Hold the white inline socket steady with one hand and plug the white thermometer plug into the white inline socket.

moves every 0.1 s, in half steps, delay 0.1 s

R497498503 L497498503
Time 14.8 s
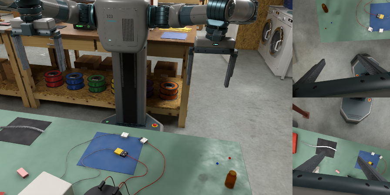C530 R407579434500600500599500489128e352525497 L557593434500600500401500511128e606538503

R501500501500502500500 L496498501500502500500
R507504501501506499493 L490500499499508501493
R521512499501514496500 L480504491497518503500
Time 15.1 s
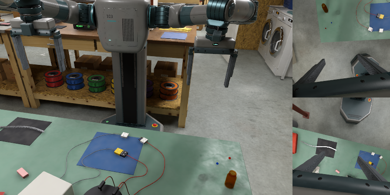C530 R407579434500600500599500488128e352525497 L557593434500600500401500511128e606538503

R534520497503524494484 L469510483499528504491
R551530495503534492500 L455516474497540506500
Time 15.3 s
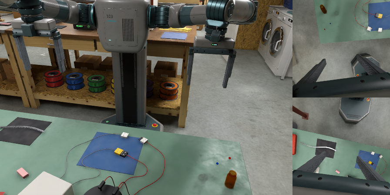C530 R409580434501600501599499485121e353526497 L556593433499600500401499516121e605538502

R565540492506544489490 L444522469497552508490
R576548489507552487500 L434526464496562510500
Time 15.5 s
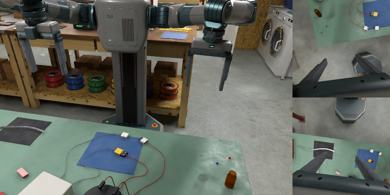C530 R413582433503600502597498476112e354527495 L552595431497600500404498526112e604539500

R581552488509556486490 L428530461494566511490
R584554488509558486500 L425530461494568511500e454518453
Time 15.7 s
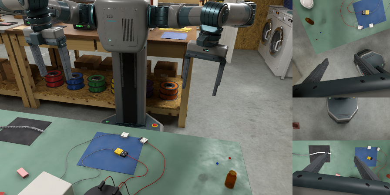C530 R419586432507600503592495461102e357529493 L547597428494600499410495543102e601540497

R584554488509558486491 L425532461494570511491e451520453
R584554488507558484500 L425532464494570511500e449520454
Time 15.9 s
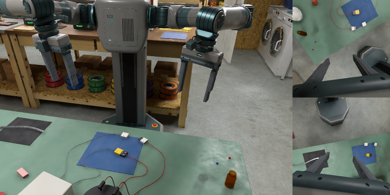C530 R427591431511599505583493445092e361532490 L541600424491600500421493561092e597542493

R584556488506558486490 L427534466493570513490e448522456
R582558486506560486500e537532478 L427536466493570513500
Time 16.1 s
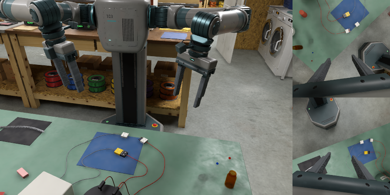C530 R435596429516599505572491431083e364535488 L534603420487599501437491577083e593543489

R582558486509560486491 L428538467493570513491
R581558485507558484500 L429540468494568511500
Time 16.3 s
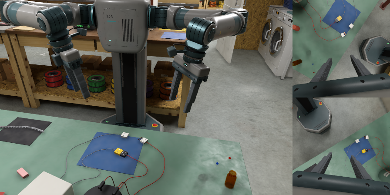C530 R442602428521598503558490419073e367538486 L528607417484599502455491589073e589545485

R578560485507558484492 L431544470494568511492
R576562483507558484500 L431548473494570511500
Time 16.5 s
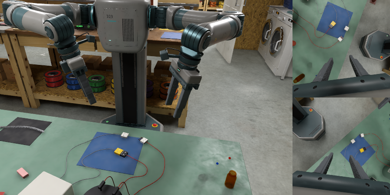C530 R449607427525597502542491410064e370540485 L522610414481598505475491596064e583548481

R575564482507560484500 L432550477493570513500
R572564485506558486500 L438554483494568511500
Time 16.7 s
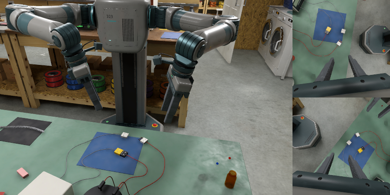C530 R456613425529596499525492404056e373544483 L516615411479597508496491600056e577551477

R567564485506556486500 L444554486493564510500
R558560488506550489500 L452554491493560510500
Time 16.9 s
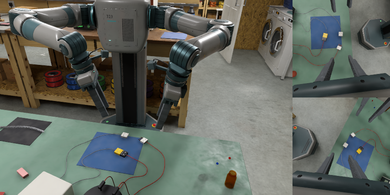C530 R463619423533594496507494400056e376547482 L510619409477597511518493598056e572555474

R547554488506544489500 L460550497494552508500e446532480
R535546490504536490500 L470544501496544507500
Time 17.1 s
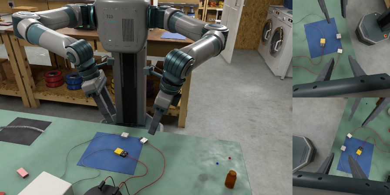C530 R468624422535593493490496401056e379551481 L506625408476596514536495593056e566559472

R526538492503530492500 L480538506497536506500
R517528494501522493500 L489528506496526504500
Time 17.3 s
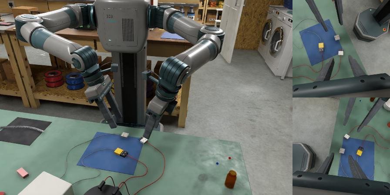C530 R472629421537592490478498402056e381553480 L503629408476596516549497587056e563561470

R511520497501516496500 L491518506497516503500
L496508504499508501500
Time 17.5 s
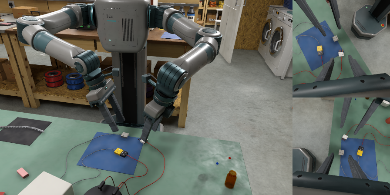C530 R474632420538592488471499404056e382555480 L502632408476596518557499582056e561563470

R501502501
L499498504500502500500
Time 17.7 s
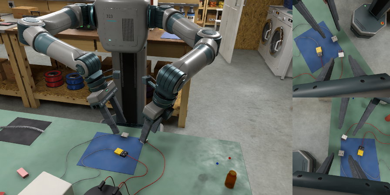C530 R475633420538591487468500405056e382556480 L501633408476595518560500580056e561563470

hold
hold
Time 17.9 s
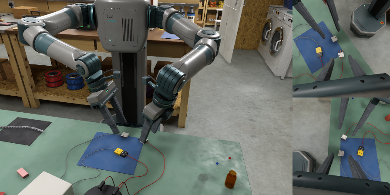C530 R475634420538591487467500405056e382556480 L501633408476595518561500580056e561564470

L499498501
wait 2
R497496506
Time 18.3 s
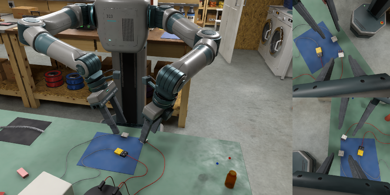C530 R475634420538591487467500405056e382556480 L501634408476595518561500579056e560564470

hold
hold
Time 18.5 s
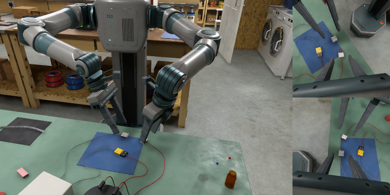C530 R475633420538591487467500405056e382556480 L501634408476595518561500579056e560564470

hold
R503510500500500500491 L496510507500500500491
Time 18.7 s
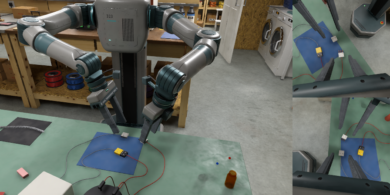C530 R475633420538591487467500405056e382555480 L501634408476595518561500579056e560564470

R510524499500500500484 L491522511500500500484
R513532499 L489532511
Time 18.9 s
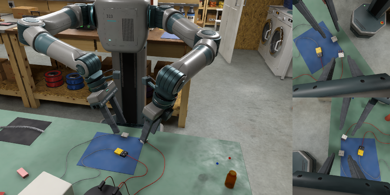C530 R475634420538591487467500405040e382556480 L501634408476595518561500579040e560564470

R513530499 L490532510
R509526497 L491526508
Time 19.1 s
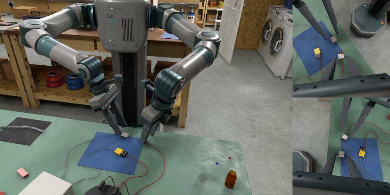C530 R476637420538591487468500405040e384558479 L500638409476595519561500579040e560566470

R507520499 L493520507
R506512500 L494512506
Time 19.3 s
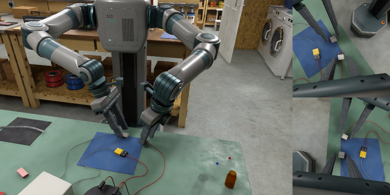C530 R477640419538591487467500405040e385559479 L499640410476595519561500579040e560567470

R504506501 L496508504
hold
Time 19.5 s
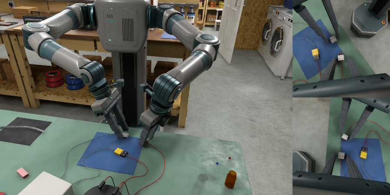C530 R478641419538591487468500405040e386560479 L499641410476595519561500579040e560568470

L499500504
hold
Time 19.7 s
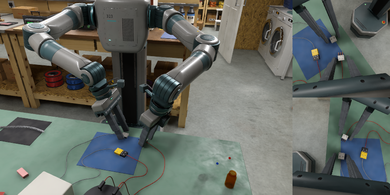C530 R478641419538591487468500405040e386561479 L499642410476595519561500579040e560568470

R497498503500500500460 L499498504500500500460
hold
hold
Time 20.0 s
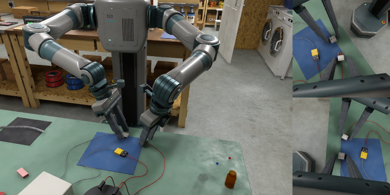C530 R478641419538591487468500405031e386561479 L499642410476595519561500579038e560569470

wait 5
L497496503
L497494506
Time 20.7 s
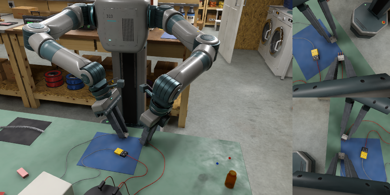C530 R478641419538591487468500405023e386561479 L499642410476595519561500579023e560569470

hold
L499496504
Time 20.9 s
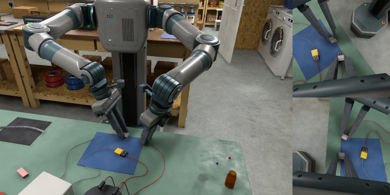C530 R478641419538591487468500405023e386561479 L499642410476595519561500579023e560568470

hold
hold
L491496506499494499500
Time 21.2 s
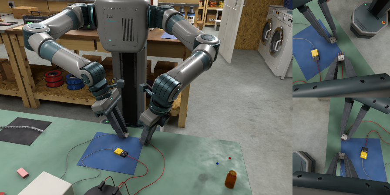C530 R478641419538591487468500405023e386561479 L499642411476595519561500579023e560568470

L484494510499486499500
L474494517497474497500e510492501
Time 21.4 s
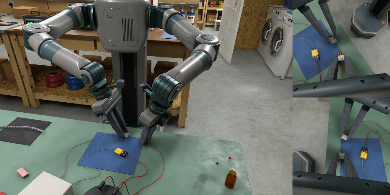C530 R478641419538591487468500405023e386561479 L498642411476595518559500581023e560568470

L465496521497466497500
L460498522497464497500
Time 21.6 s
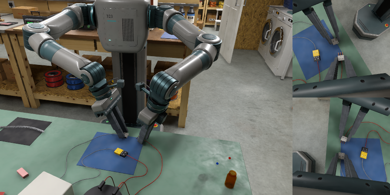C530 R478641419538591487468500405023e386561479 L496641412476596515552500585023e562568471

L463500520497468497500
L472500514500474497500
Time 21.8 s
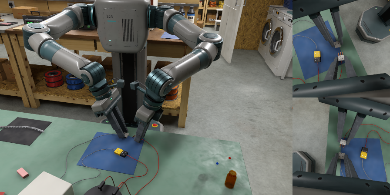C530 R478641419538591487468500405023e386561479 L492641414475596511543500590024e564567471

L480500508500482497500
L489500506
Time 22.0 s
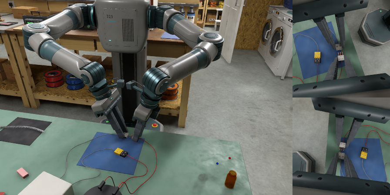C530 R478641419538591487468500405023e386561479 L490642415475596510535500593023e564567471

hold
hold
